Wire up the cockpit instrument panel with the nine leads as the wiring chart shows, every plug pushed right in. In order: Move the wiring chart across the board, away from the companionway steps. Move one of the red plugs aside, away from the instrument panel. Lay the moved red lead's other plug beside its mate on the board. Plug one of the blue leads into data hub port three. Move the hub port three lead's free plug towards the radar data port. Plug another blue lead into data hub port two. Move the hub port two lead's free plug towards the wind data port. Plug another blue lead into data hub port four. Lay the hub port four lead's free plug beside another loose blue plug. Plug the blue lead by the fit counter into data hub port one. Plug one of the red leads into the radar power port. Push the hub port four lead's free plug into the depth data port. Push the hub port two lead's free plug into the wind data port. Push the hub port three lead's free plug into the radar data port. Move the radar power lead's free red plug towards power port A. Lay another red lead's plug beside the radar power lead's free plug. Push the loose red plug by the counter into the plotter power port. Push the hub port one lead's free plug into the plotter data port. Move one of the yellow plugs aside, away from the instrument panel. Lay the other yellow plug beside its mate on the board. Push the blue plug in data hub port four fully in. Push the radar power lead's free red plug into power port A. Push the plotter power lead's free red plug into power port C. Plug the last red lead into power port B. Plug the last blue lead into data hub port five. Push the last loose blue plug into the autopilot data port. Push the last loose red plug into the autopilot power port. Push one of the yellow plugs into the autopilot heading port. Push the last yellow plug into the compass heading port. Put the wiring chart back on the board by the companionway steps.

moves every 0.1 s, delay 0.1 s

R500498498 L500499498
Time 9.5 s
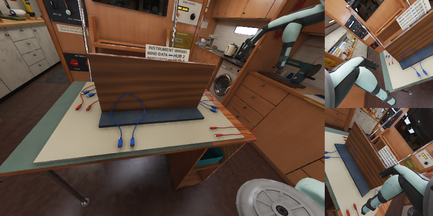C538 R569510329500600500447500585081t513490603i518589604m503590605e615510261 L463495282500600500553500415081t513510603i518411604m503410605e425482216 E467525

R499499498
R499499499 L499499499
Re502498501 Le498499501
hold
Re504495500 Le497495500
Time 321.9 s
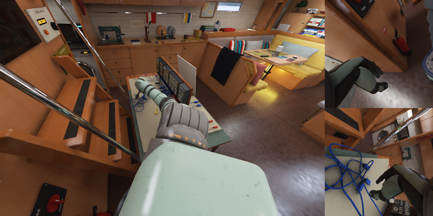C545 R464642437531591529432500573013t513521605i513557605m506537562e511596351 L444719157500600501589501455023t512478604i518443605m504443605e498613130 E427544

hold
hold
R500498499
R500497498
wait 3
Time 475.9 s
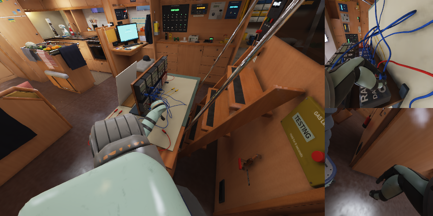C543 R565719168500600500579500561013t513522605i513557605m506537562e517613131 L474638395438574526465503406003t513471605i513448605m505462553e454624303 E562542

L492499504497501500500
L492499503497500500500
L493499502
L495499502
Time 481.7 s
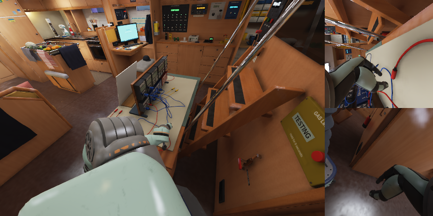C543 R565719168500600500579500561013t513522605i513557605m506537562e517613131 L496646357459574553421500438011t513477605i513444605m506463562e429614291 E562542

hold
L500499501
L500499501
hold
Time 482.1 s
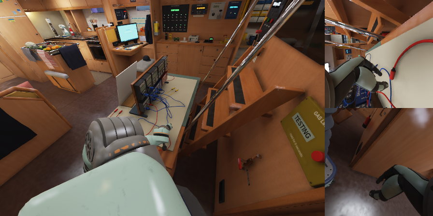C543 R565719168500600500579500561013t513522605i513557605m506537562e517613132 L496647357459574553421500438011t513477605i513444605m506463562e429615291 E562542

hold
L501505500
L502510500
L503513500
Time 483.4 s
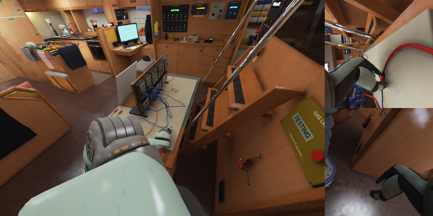C543 R565719168500600500579500561013t513522605i513557605m506537562e517613132 L497655357459574553421500438008t512475605i512445606m506463562e430616291 E562542

Lt500494500i501509499
Lt500494500i501510499
Lt501494499i502512498
Lt501496498i502510497
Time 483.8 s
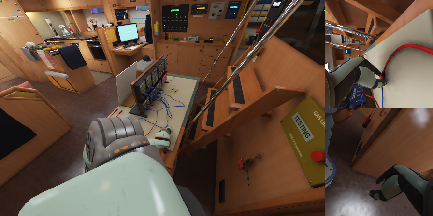C543 R565719168500600500579500561013t513522605i513557605m506537562e517613132 L497655357459574553421501438002t512470605i512447607m506463562e430616291 E562542

Lt501493497i502514495m500500498
Lt501489496i503517494m500500497
hold
Lm500500497
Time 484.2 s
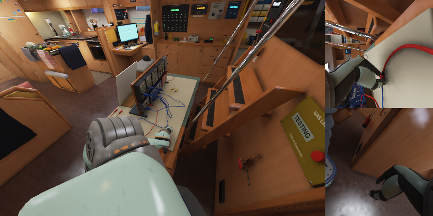C543 R565719168500600500579500561013t513522605i513557605m506537562e517613132 L497655357459574553421501438001t513469604i513448607m506463560e430615291 E562542

hold
Lm500500497
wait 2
L499498500t501489496i503518494m500500498
L499493500m500500498e498499503
L501485501t501490497i502515495m500500498e499499504
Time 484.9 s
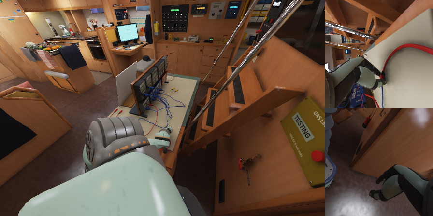C543 R565719168500600500579500561013t513522605i513557605m506537562e517613132 L497655357459574553421500438001t512469604i513449607m506463556e430615291 E562542

L503477501t501493498i502510497m500500498e502500503
L505469502t501494498i501508497e505502504
L506464504t501492498m499500500
L508463509500499500500t501491497m500500501
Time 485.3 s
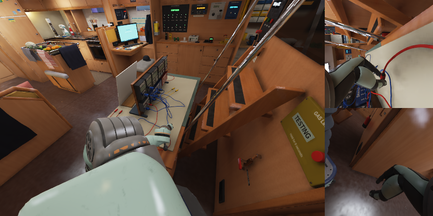C543 R565719168500600500579500561013t513522605i513557605m506537562e517613132 L498645358459574553421500438002t512471605i513450606m506463554e431616292 E562542

L511465515500498500500t501489497i501509497
L514468523500497501500t502488496i502511497m500500499
L518470530500496501500t501488496i502512496
L521473534500495500500t501487496i502514496e543508533
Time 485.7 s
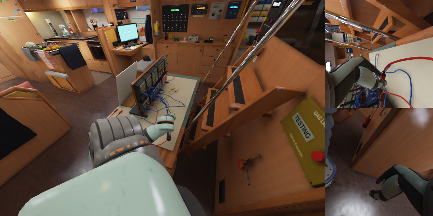C543 R565719168500600500579500561013t513522605i513557605m506537562e517613132 L503630364457575551423500436002t513471605i513450606m506463554e441620299 E562542

L521476536501495500500t502486495i503515495
L521480539501496500500m500499499
L520485540500497500500
L519490542i501515494
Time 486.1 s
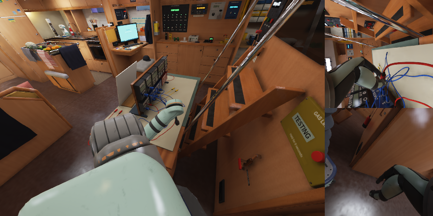C543 R565719168500600500579500561013t513522605i513557605m506537562e517613131 L511620380454575548428500431001t513470605i515450607m505463553e459622313 E562542

L519495543501499500500
L518498541
L515499537
L511499528e505486520
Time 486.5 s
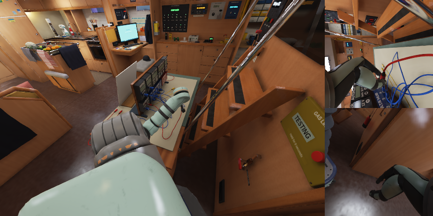C543 R565719168500600500579500561013t513522605i513557605m506537562e517613131 L520618398452575547429499429002t513470604i513450606m505462553e470616326 E562542

L507498518
L503498508
L500499502t502488496i502513496
Lt502492498i501509498
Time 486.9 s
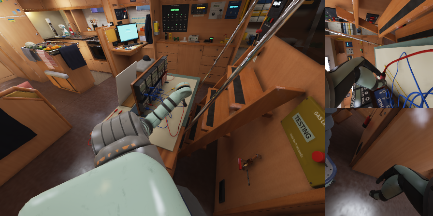C543 R565719167500600500579500561013t513522605i513557605m506537562e517613131 L523618407453575547429499429002t513470604i513450606m505462553e472612332 E562542

Lt502493498i501508498m500501501
Lm500501502
hold
L498499499m500500502 B501500499
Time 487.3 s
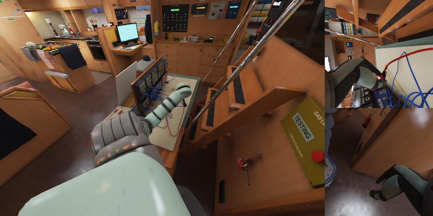C543 R565719168500600500579500561013t513522605i513557605m506537562e517613131 L523618407453574547429500430002t514471605i513450607m505463553e472612332 E562542

L493499498 B503501496
L487498497500499500500 B505502493
L482499497500497500500 B507502490
L477500496500497500500 B509503487
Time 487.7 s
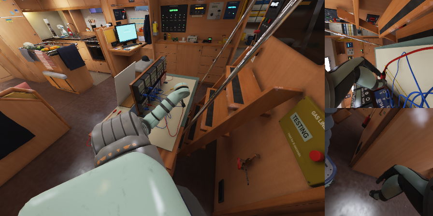C543 R565719168500600500579500561013t513522605i513557605m506537562e517613132 L520618407453574547429500429002t514471605i513450607m505463555e470612332 E562542

L474499494500497500500 B511504484
L470499492500496500500 B513504482
L468500492500496500500t500491497i501509497 B514504481
L467499491500496501500t500490497i501510497m500500499 B514504480
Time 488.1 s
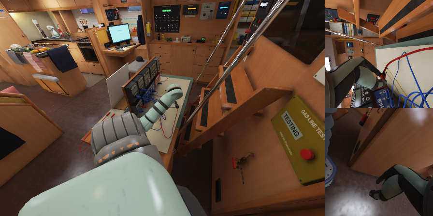C543 R565719168500600500579500561013t513522605i513557605m506537562e517613131 L508618404451575545433501426002t514471605i513450607m505463555e462615327 E562542

L467499490500495501500t500488496i502512496 B514504480
L468499489500495500500t501487496i502513496m500500498 B514504481
L469498489500496500500t501486495i502514495e479500487 B514504481
L472498491500497501500i502515495 B512504483
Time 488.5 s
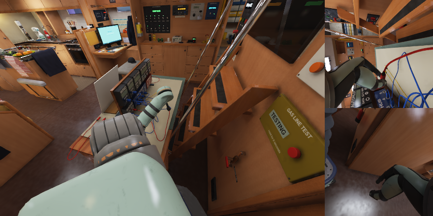C543 R565719168500600500579500561013t513522605i513557605m506537562e517613131 L493618399448575542437501422002t513470605i513450606m505463554e452616320 E562542

L477499492499497501500t501489497i502512496 B510503485
L481499492499497500500t500493498i501508497 B509502488
L486498493500498500500m500500501 B507502491
L491498496i501508498 B504502494
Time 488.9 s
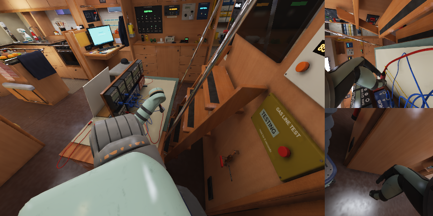C543 R565719167500600500579500561013t513522605i513557605m506537562e517613131 L483618395447575539441500419002t513471605i513450606m505463553e445616315 E562542

L496498498t501492498
L498499499500499500500m500500501
hold
hold
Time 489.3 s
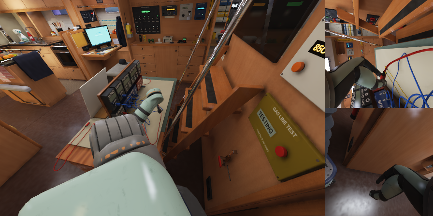C543 R565719167500600500579500561013t513522605i513557605m506537562e517613131 L480618394446575539442500419002t513471605i513450607m505463554e443616313 E562542

hold
hold
hold
hold
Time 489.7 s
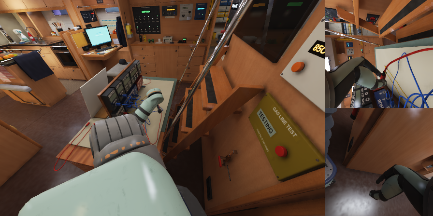C543 R565719168500600500579500561013t513522605i513557605m506537562e517613131 L480618395446575539442500418002t513471605i513450607m505463555e443616314 E562542

R500501500 L500498500
R500505500e500505500 Le502505503
R500509499e500509499 Le504510505
R500512499e500513499 L501498500e505514507
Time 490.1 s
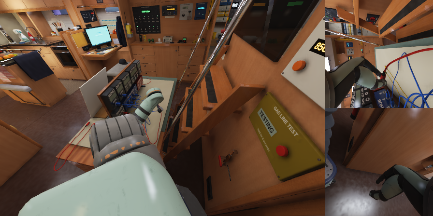C543 R565720167500600500579500561013t513522605i513557605m506537562e517613132 L480616394446575539442500418002t513471605i513450607m505463555e443615314 E562542

R500514500e501514500 Le506515508
R500516500e501517500 Le507517509
R500517500e501518500 Le508518510
R500518500e501518501 Le509518511
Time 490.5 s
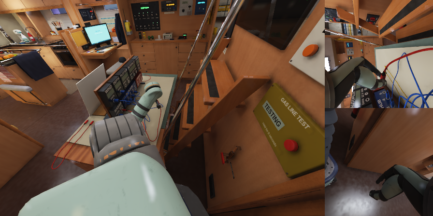C544 R562719166500600500579500561013t513522605i513557605m506537562e514611130 L477608393446575539442500418002t513471605i513450607m505463555e443614316 E562542

R501516499e501517501 Le509516511
R501514499e500515501 Le508514510
R500512500e500513501 L500499499e507512508
R500509501e501510501 Le506509506
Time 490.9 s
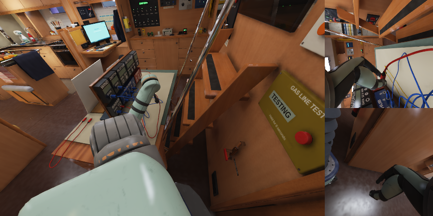C544 R559718164500600500579500561013t513522605i513557605m506537562e512611129 L474601391446575539442500419002t513471605i513450607m505463555e443613318 E562542

R501505500e501506501 L500499500
R501501500
hold
hold
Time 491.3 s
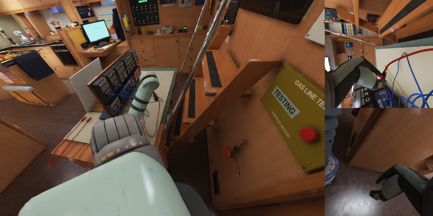C545 R558717164500600500579500561013t513522605i513557605m506537562e510611128 L472597390446575538442500418002t513471605i513450607m505463555e443613319 E562542

hold
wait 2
L501500506
L503501513
L505503523
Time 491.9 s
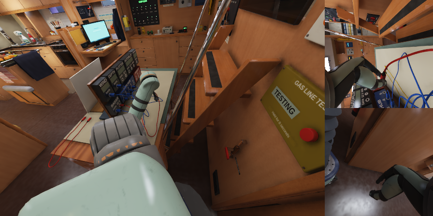C545 R558718164500600500579500561013t513522605i513557605m506537562e511611128 L472598392446575538442500418002t513471605i513450607m505463555e443612320 E562542

L506505532t500491497
L507506538t501490497i502510497
L508506541t501489496i502512496m500500499
L508506541t501488496i502513496
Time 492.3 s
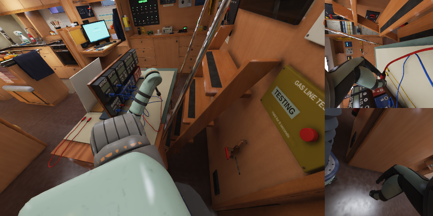C545 R558718164500600500579500561013t513522605i513557605m506537562e511611128 L474600403445575538443500418002t513470605i513450607m505463555e445608327 E562542

L507507540t501487495i502514495m500500498
L506511538t501485495i502515495
L505516535t501486495
L502522532
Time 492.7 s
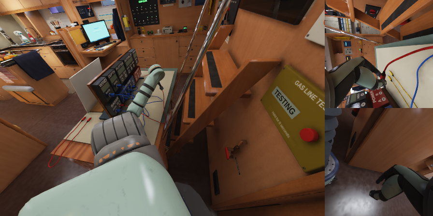C545 R558718164500600500579500561013t513522605i513557605m506537562e511611128 L477604421445575537443499418001t513470605i513450606m506462554e449601335 E562542

L500527529
L499530527
L499530525
L499527521
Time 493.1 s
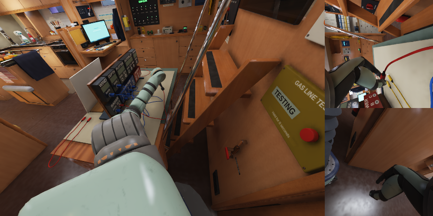C545 R558718164500600500579500561013t513522605i513557605m506537562e511611128 L478615435445575538443499418001t512470604i513450607m506463553e452598340 E562542

L499523516
L499519509501500500500
L499516503
L499514500t502488496i502513495
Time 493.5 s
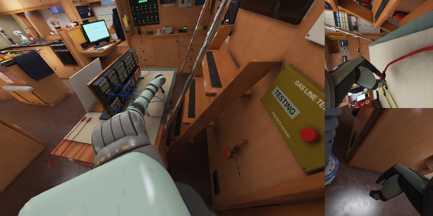C545 R558718164500600500579500561013t513522605i513557605m506537562e510611128 L477628444445574538443499418001t512470604i513450607m506463553e457596343 E562542

L499511499t502492498i502509497
L499507499t501493498i501508497m500500501
L500504499
L500501499i501508498m500500502
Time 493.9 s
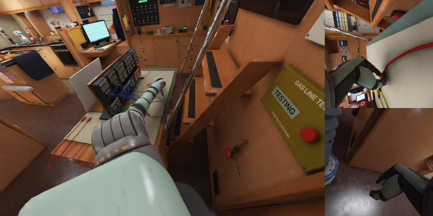C545 R558718164500600500579500561013t513522605i513557605m506537562e511611128 L477634444445574538443500418002t513471605i513450606m506463553e458597342 E562542

hold
Lt501490497i501509497
Lt502489497i502511497
Lt502488496i502512496m500500499
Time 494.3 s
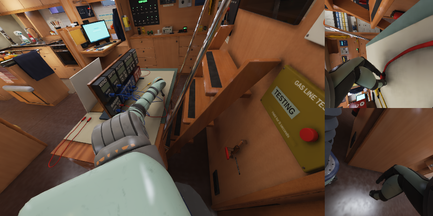C545 R558718164500600500579500561013t513522605i513557605m506537562e511611128 L477634445445574538443500418002t512471605i513450606m506463555e458597343 E562542

Lt502487496i502513496m500500498
Lt501490497i502510497m500500499
Lt500497499i500504499
Lt500501500i500499500m500500501
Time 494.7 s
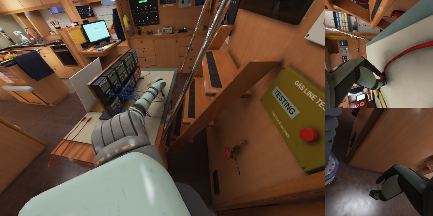C545 R558718164500600500579500561013t513522605i513557605m506537562e511611128 L477634445445574538443500418002t513470605i513450606m506462554e458597342 E562542

Lt500501500i500498500
Lt500502500i500497500m500500501
Lt500502500
Lt500505500i499493500m500500501
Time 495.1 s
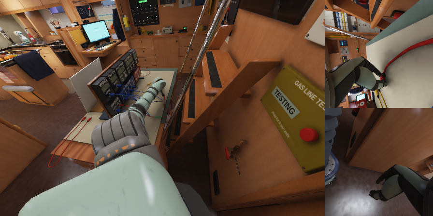C545 R558718164500600500579500561013t513522605i513557605m506537562e511611128 L477634445445574538443500418005t512473605i513449606m506462555e458597342 E562542

Lt500506499i499491499m500502503
Lt501504500m500500503
Lt501502500i500494499m500500502
L500497499t501501500i500498500m500500502
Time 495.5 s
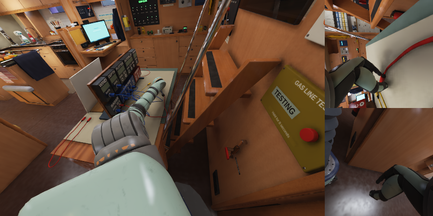C545 R558718164500600500579500561013t513522605i513557605m506537562e510611128 L477635444445574538443500418013t512478604i512441605m506463557e458597342 E562542

L500492499i500502500m500500502
L500484499i501504500m500500504
L499473498t500499500i500503500m500500502
L499466495i500502500m499500502
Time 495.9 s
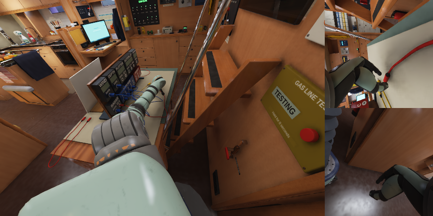C545 R558718164500600500579500561013t513522605i513557605m506537562e510611128 L477630444445574538443500418013t513478604i513443605m506463560e458596342 E562542

L498461490m499500502
L497459486
L497466487m500500501
L498475490
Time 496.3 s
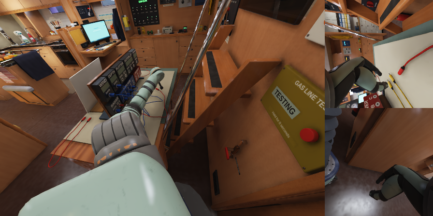C545 R558718164500600500579500561013t513522605i513557605m506537562e510611128 L476616441445574539443500418011t513477604i513443605m505464562e453595342 E562542

L499486494
hold
hold
L499494494
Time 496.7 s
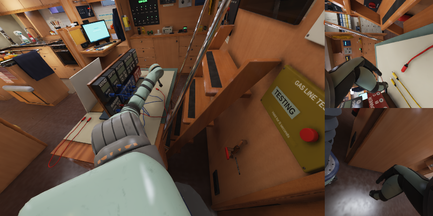C545 R558718164500600500579500561013t513522605i513557605m506537562e510611128 L476610438445574538443500418011t513477605i513443605m505464562e451595342 E562542

L498489487
L497482478
R500499499 L496477471e486505490
L495475465e487507489
